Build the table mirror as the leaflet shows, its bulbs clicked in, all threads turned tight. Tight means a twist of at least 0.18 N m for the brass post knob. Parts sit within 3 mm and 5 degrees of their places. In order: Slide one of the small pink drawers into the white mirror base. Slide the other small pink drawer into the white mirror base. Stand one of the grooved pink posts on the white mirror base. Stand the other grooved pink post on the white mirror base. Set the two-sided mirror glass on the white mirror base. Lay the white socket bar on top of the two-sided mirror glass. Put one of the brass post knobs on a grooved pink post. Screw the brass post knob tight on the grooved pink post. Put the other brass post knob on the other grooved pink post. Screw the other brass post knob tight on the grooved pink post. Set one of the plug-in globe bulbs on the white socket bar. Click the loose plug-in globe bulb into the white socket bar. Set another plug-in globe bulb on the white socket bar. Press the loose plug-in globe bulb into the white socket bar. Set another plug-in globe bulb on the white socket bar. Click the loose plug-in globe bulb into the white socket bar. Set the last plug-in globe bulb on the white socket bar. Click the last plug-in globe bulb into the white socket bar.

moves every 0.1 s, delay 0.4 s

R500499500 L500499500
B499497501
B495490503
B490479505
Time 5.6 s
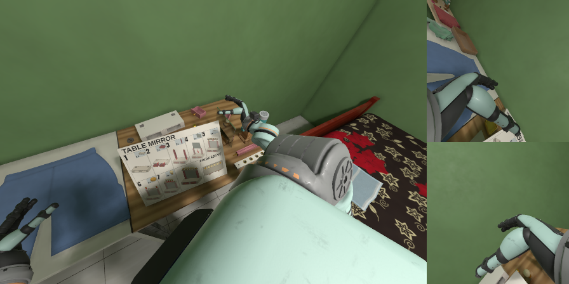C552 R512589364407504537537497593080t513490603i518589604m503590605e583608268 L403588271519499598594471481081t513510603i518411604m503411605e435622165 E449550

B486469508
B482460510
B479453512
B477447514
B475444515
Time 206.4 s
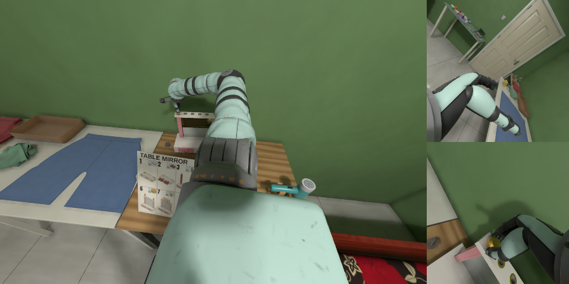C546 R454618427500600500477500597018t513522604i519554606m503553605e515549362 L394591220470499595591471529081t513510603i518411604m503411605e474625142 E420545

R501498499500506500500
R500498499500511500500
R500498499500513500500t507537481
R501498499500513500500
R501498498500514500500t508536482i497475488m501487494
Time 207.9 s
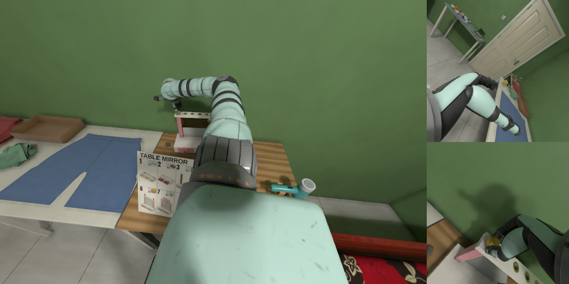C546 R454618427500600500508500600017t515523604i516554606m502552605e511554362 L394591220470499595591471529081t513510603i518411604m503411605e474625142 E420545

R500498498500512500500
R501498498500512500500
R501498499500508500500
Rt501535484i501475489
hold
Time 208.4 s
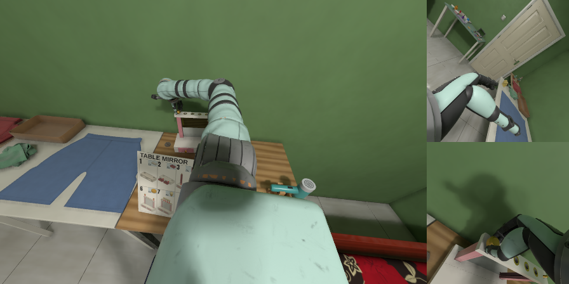C546 R454618427500600499530501595017t516523604i516554606m503552605e507558363 L394591220470499595591471529081t513510603i518411604m503411605e474625142 E420545

hold
R501498499500501500500t500534484
R500498499500502500500
hold
R501498499501499500500
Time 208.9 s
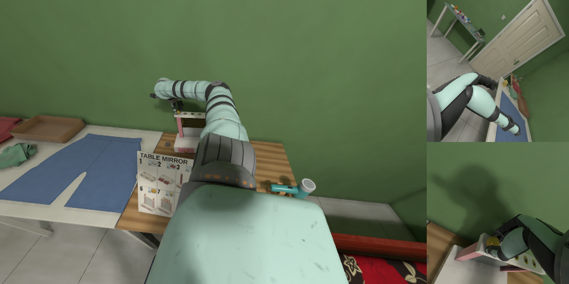C546 R454618427500600499537501593017t515523604i518554606m503552605e505559363 L394591220470499595591471529081t513510603i518411604m503411605e474625142 E420545

R501498498501492500500
R501498498500485500500
R501498499500483500500
R501498499500484500500
R501498499500489500500
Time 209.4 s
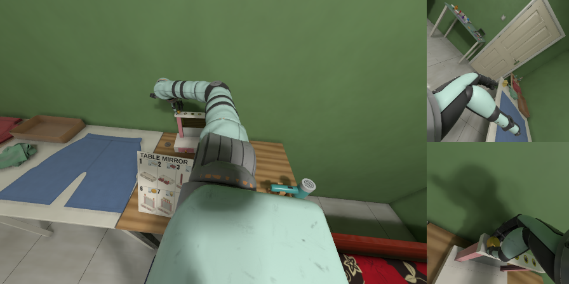C546 R454618427500600500534500594018t512523604i518554606m503554605e506558363 L394591220470499595591471529081t513510603i518411604m503411605e474625142 E420545

hold
hold
hold
Rt506533484m500488495
hold
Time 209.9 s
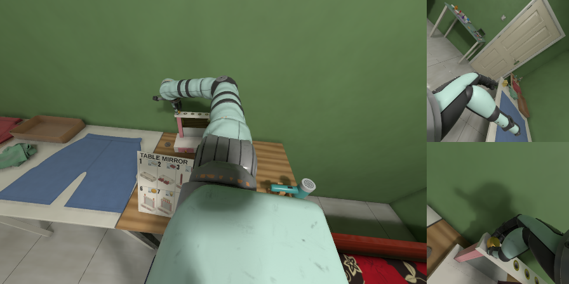C546 R454618427500600500512500599018t511523604i518554606m503554605e510555362 L394591220470499595591471529081t513510603i518411604m503411605e474625142 E420545

R502498499
hold
hold
Rt504526490i499481493m501491497
Rt501509498i499493498m501497499
Rt500499500i499500500m500501500
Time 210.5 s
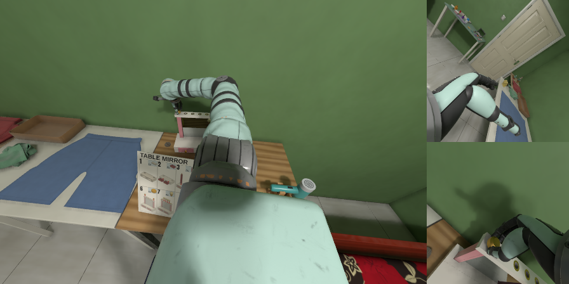C546 R454618427500600500512500599017t511523604i519554606m502553605e511554362 L394591220470499595591471529081t513510603i518411604m503411605e474625142 E420545

Rt500499500i499501500m500501500
Rt500499500i500502500m500502500
Rt500499500i500502500m500503500
Rt500496499i500506499m500505499
Rt501496500i499506499m500505500
R501498499t501498500i499504500m501503500
Ri500501500
Rt501501500i500499500
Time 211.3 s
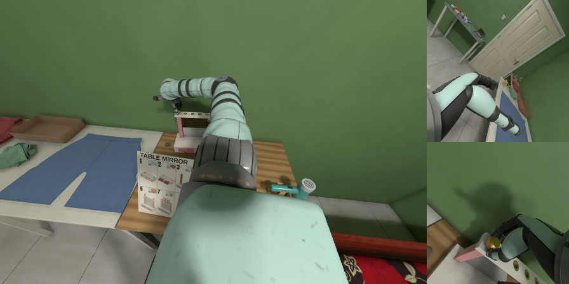C546 R454618427500600500512500599024t511520605i518557606m502557606e511554362 L394591220470499595591471529081t513510603i518411604m503411605e474625142 E420545

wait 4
R500498499
hold
hold
hold
R501497498t500505500i500494500m500494500
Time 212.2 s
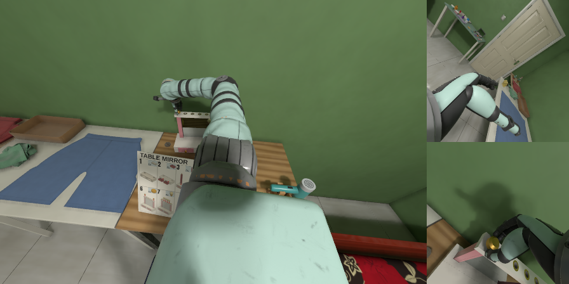C546 R454618427500600500512500599030t512518604i518561605m503560605e510555362 L394591220470499595591471529081t513510603i518411604m503411605e474625142 E420545

R501497497t500511500i500489500m500489500
Rt501505499i500497499m500498499
Rt502516495i499490497m500496498
Rt503528488i499483493m501493496
Rt504533485i499478491m501489496
Ri499477490m501489495
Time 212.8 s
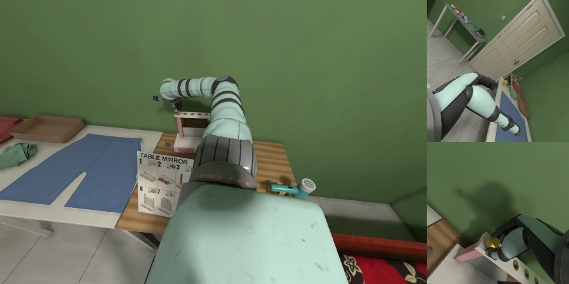C546 R454618427500600500512500599021t512521605i518556606m503554606e511554362 L394591220470499595591471529081t513510603i518411604m503411605e474625142 E420545

Rt504533484i499475489m500487494
Rt504534483
Rt504536481i501474489
R501497499500501501500
R501497499500506501500
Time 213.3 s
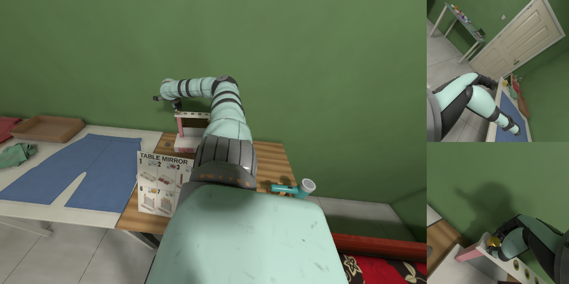C546 R454618427500600500512500599018t513524604i516556605m503555604e511554362 L394591220470499595591471529081t513510603i518411604m503411605e474625142 E420545

R501497498500511500500
R501498498500513500500
R501497499500514500500
R501497498500514500500
R501497498500513500500
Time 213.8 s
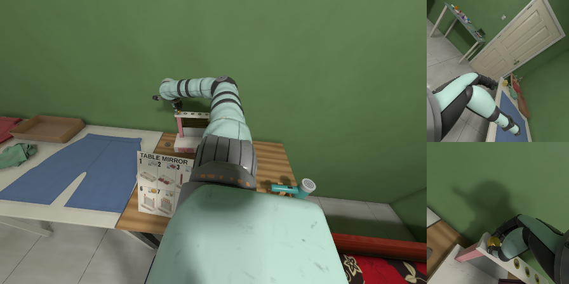C546 R454618427500600500518500598017t512525604i517556605m502554604e510555362 L394591220470499595591471529081t513510603i518411604m503411605e474625142 E420545

R501498499500508500500
hold
R502497498
hold
hold
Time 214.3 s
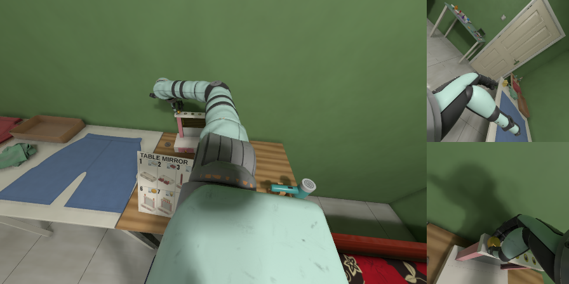C546 R454618427499600500542501591017t511525604i517555605m502555604e505560362 L394591220470499595591471529081t513510603i518411604m503411605e474625142 E420545

R501497499500506500500
R501497499500511500500
R501498498500513500500t508536481
R501497498500513500500
R502498498500513500500
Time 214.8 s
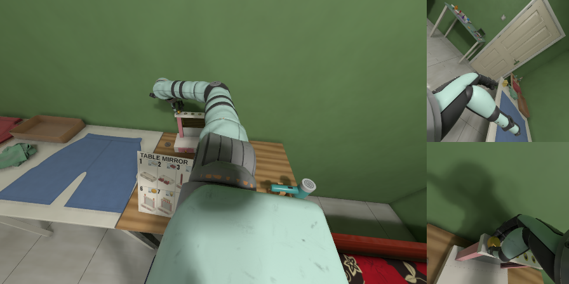C546 R454618427500600500545500589017t510525604i517555605m502555604e504560362 L394591220470499595591471529081t513510603i518411604m503411605e474625142 E420545

R502498499500512500500
R501497498500508499500
hold
hold
hold
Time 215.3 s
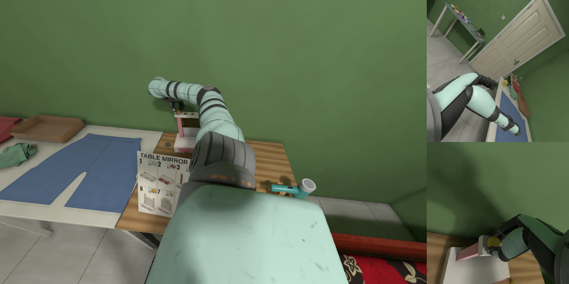C546 R454618427499600499565501576017t511524604i518555605m502554604e497564362 L394591220470499595591471529081t513510603i518411604m503411605e474625142 E420545

R502497499500506501500
R502498499500511501500
R501498499500513500500
R501498498500514499500
R501497498501514500500
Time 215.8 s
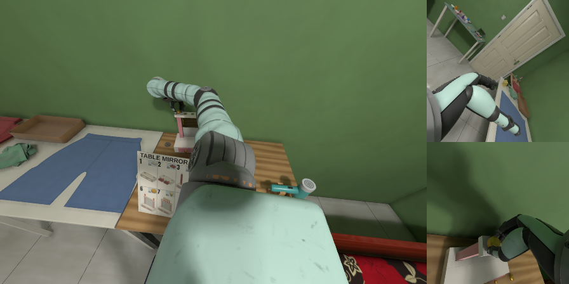C546 R454618427500600499570501572017t511524604i518555605m502554604e495564362 L394591220470499595591471529081t513510603i518411604m503411605e474625142 E420545

R502497498501512500500
R502498498500507500500
hold
hold
hold
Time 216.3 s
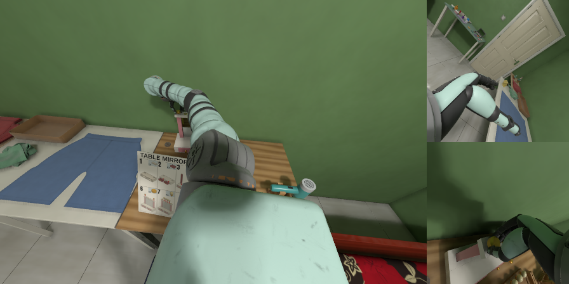C546 R454618427500600500584500554017t511524604i518555605m502555604e487566360 L394591220470499595591471529081t513510603i518411604m503411605e474625142 E420545

R502497499500506500500
R502497500500512500500
R501498499500514500500
R501498498500513500500t510537480m501488496
R502497497500508500500e464491485
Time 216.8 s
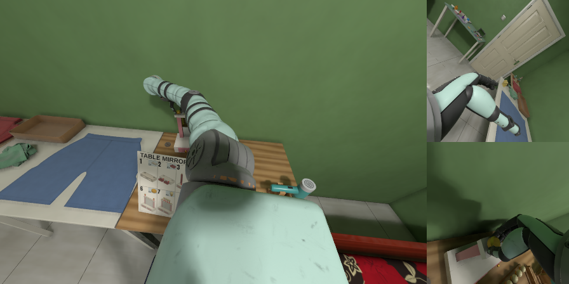C546 R454618427500600500588500548017t510524604i518555605m502555604e483567359 L394591220470499595591471529081t513510603i518411604m503411605e474625142 E420545

hold
R502498498501501500500
hold
hold
Rt508529487i499481492m501490496
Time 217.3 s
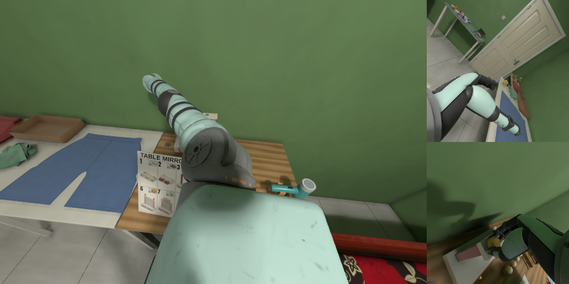C546 R454618427500600499595500533017t510524604i518554605m502555605e467564354 L395591220470499595591471529081t513510603i518411604m503411605e475625142 E420545

Rt503511497i500493498m501497499
Rt500499500i500501500m500501500
Rt500499500
Rt500499500i499502500m499502500
Rt501499500i500502500m500503500
Rt501495500i500505500m500505500
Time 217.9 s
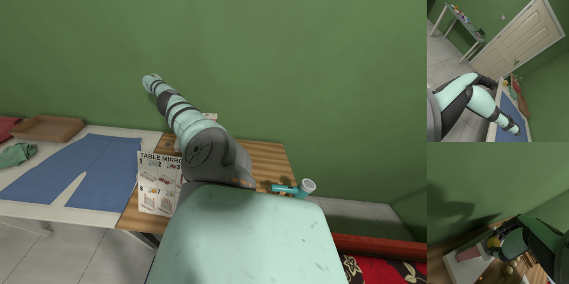C546 R454618427500600500595500532020t510522604i518555605m503555605e467564354 L395591220470499595591471529081t513510603i518411604m503411605e474625142 E420545

Rt503495500i500506500m501503500
Rt502497500i500504500m501502500
Rt502500500i499500500
Ri500498500
hold
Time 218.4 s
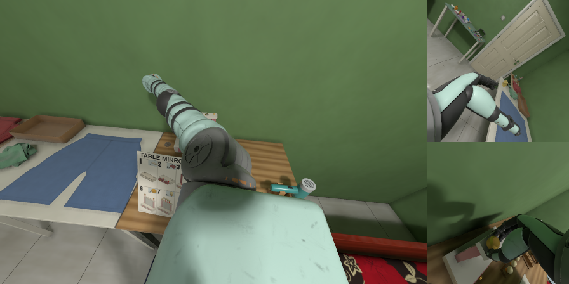C546 R454618427500600500595500532030t510518604i518561605m502560605e466564354 L394591220470499595591471529081t513510603i518411604m503411605e474625142 E420545

hold
Rt501502500i500499500m500499500
R501498498500499500500t501507499i500496499m500497499e509503504
R501498499500495500500t500502500i500499500m500499500
R502498499500490500500t500499500i500501500
R502498499500478500500t500497501
R502497498500466501500m500501500e560505516
R502497497500458501500
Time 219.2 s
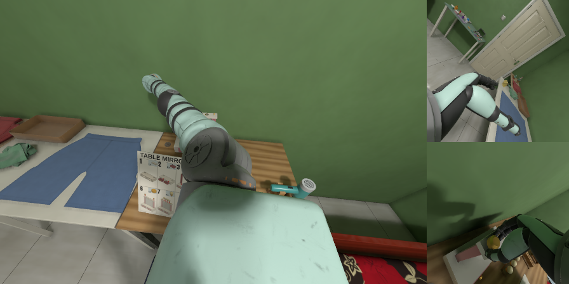C546 R454618427500600500594500534025t513521604i518559605m503559605e472565356 L395591220470499595591471529081t513510603i518411604m503411605e474625142 E420545

R502496498500455500500
R501497498499460500500
R499497499499469501500
R499498500500482501500
R500498500500493500500
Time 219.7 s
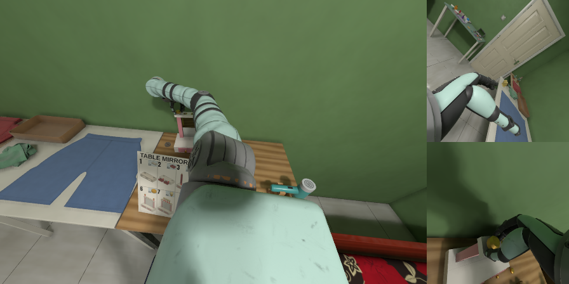C546 R454619427500600500561500579029t513518605i518560605m503560605e501565362 L394591220470499595591471529081t513510603i518411604m503411605e474625142 E420545

hold
hold
hold
hold
R502498499t500505500i500497500m500496500
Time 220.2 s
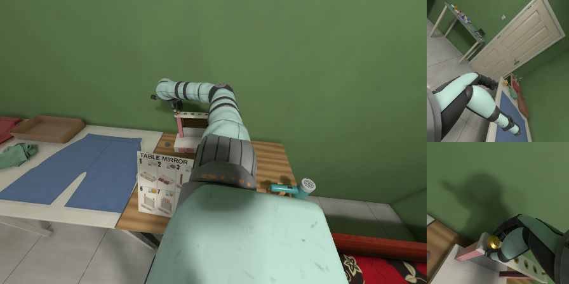C546 R453618427501600500526500597029t513518605i518560605m503560605e508561362 L394591220470499595591471529081t513510603i518411604m503411605e474625142 E420545

R502499500501500501500t500506500i500492500m500491500
Rt500506500i500490500m500490500
Rt500501500i500500501m500495500
Rt501517495i499493498m500498498
Rt503532487i499484493m501494496
Rt504536483i499479491m501490495
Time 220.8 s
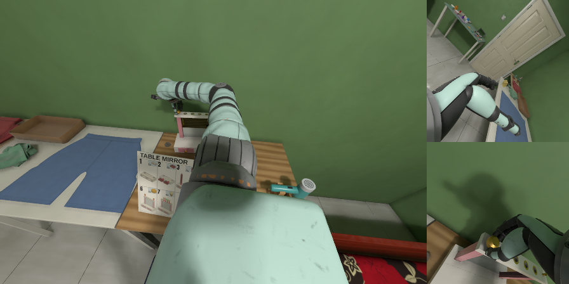C546 R454618427500600500526500596022t513521605i518557605m503555605e509560362 L394591220470499595591471529081t513510603i518411604m503411605e474625142 E420545

R501498499
Rt505534484i499476490m501488495
Rt505534483i499475489m501487495
R501498499500501500500t505535482
R501498499500507500500t506536481i499474489
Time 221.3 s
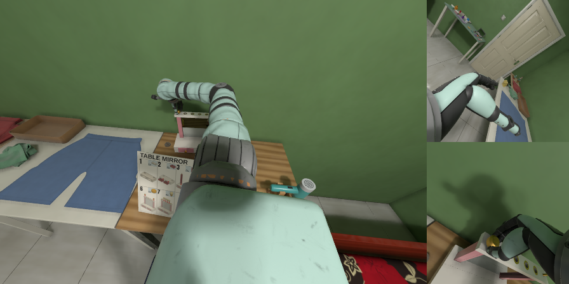C546 R454618427500600500526500596018t512525604i518557605m503554605e509560362 L394591220470499595591471529081t513510603i518411604m503411605e474625142 E420545

R500498498500512500500t506537480m500487494
R500498498500514500500i498474488
R501498499500515500500
R501498499500516500500
R501497498500515500500t511538480
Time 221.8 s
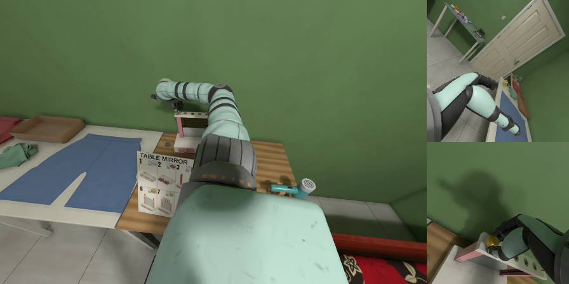C546 R454618427500600500536500593017t511525604i517556605m504554605e507562362 L394591220470499595591471529081t513510603i518411604m503411605e474625142 E420545

R502497498500509500500
hold
Rt514538479
hold
R502498499500501500500
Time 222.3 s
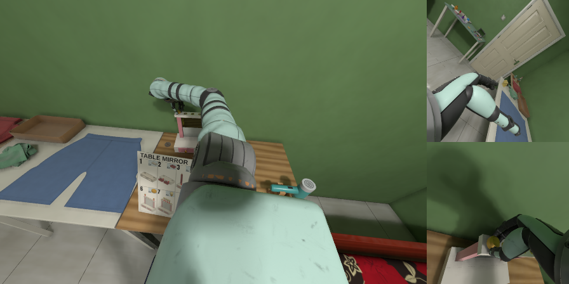C546 R454618427500600500558500582016t507525604i519555605m503554605e500565362 L394591220470499595591471529081t513510603i518411604m503411605e474625142 E420545

R501498499500507500500
R501498498500513500500
R501498498500516500500t514538479
R502498499500516500500
R502497499500516500500t515538478
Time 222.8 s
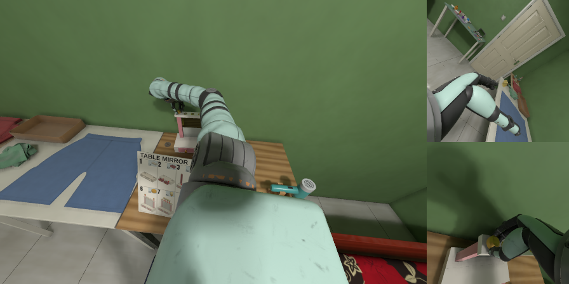C546 R454618427500600500561500579016t508525604i519555605m503554605e498566362 L394591220470499595591471529081t513510603i518411604m503411605e474625142 E420545

R502497499500515500500
R502498498501509500500
hold
R502497499500494500500t516538478i497474488
R502497499500486500500
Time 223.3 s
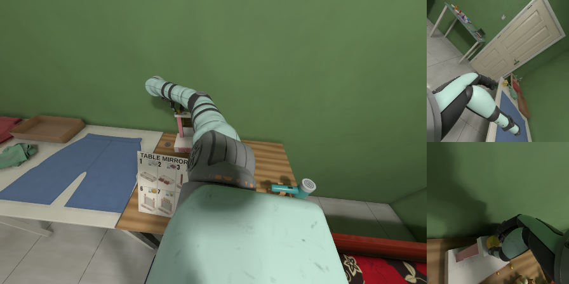C546 R454618427499600500581501558016t508525604i519555605m504554605e488568360 L394591220470499595591471529081t513510603i518411604m503411605e474625142 E420545

R502498499500483500500
R501498498500483500500
R501498498500489500500t512537479i496472487m500489495
hold
hold
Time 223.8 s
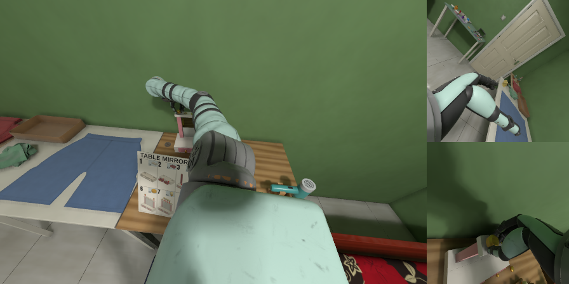C546 R454618427500600501571500570016t513525604i521556605m504552605e494567361 L394591220470499595591471529081t513510603i518411604m503411605e474625142 E420545

R500498499t508536480i498472487m501492496
Rt507529487i498478491m501494497
Rt503510497i500492498m500498499
Rt500499500i501500500m499500500
Ri500501500m500501500
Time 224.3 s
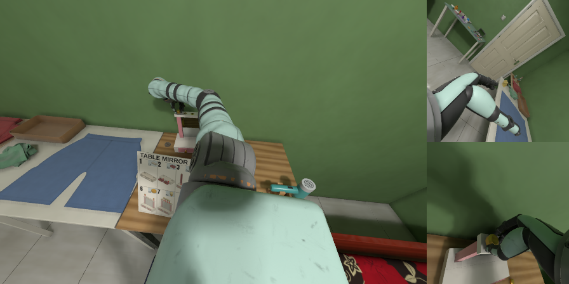C546 R454618427500600501564499577016t516525604i519557606m503551604e497566362 L394591220470499595591471529081t513510603i518411604m503411605e474625142 E420545

Rt501499500i500502500m500501500
Rt501499500i500502500m500502500
Rt501494500i500505500m500506500
Rt499493500i499505500m501508500
Rt498496500i499502499m501506500
Rt498499500i499498499
Ri499497500
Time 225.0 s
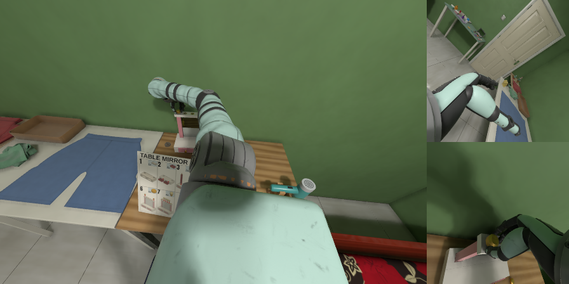C546 R454618427500600500564500577022t515522604i519560606m502554605e497566362 L394591220470499595591471529081t513510603i518411604m503411605e474625142 E420545

Rt499501500
hold
hold
Ri500499500
R501498499500499500500t500501500m500499501
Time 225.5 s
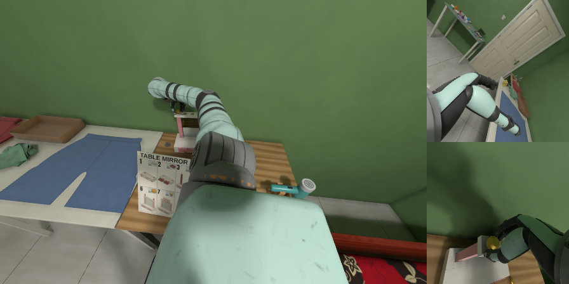C546 R454618427500600500564500577031t513517604i518562605m503561605e497566362 L394591220470499595591471529081t513510603i518411604m503411605e474625142 E420545

R501498499500495500500
R501497498500491501500
R501497499500483501500
R501498499500475500500
R501498499500477500500
R501497499500484500500
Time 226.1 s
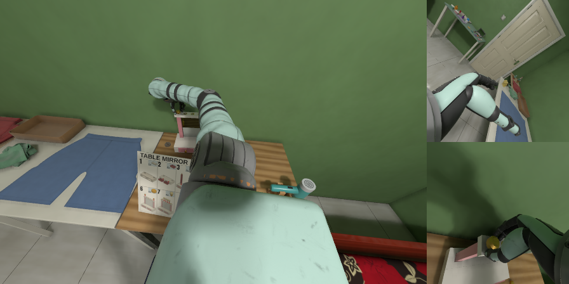C546 R454618427500600500559500581029t513518604i518560606m503560606e500566362 L394591220470499595591471529081t513510603i518411604m503411605e474625142 E420545

R501497499500491500500
hold
hold
hold
hold
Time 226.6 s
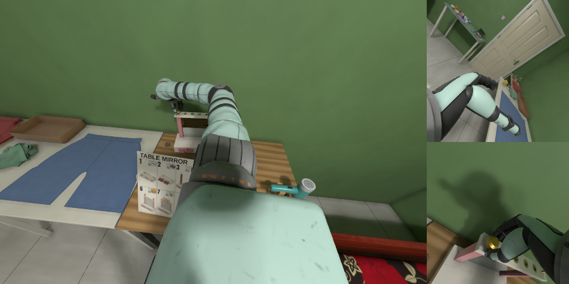C546 R454618427500600500528500596029t513518604i518560606m503560606e508561362 L394591220470499595591471529081t513510603i518411604m503411605e474625142 E420545

hold
R500499498t500505500i500494500m500494500
Rt500511500
Ri500494500m500494500
Rt500499500i500499500m500494500
Rt501514495i499488496m501494497
Rt503529488i499478492m501490495
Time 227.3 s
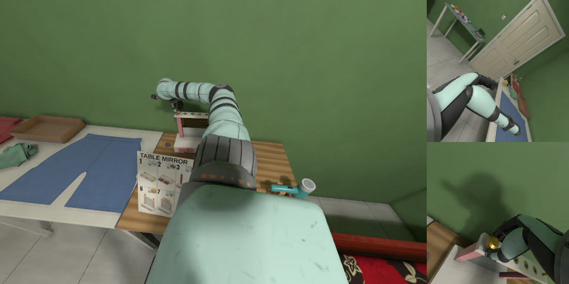C546 R454618427500600500528500596024t513521605i518558606m503557606e508561362 L394591220470499595591471529081t513510603i518411604m503411605e474625142 E420545

Rt503533485i499478491m501490495
Rt503529488i499481493m500491496
hold
hold
Ri500480492
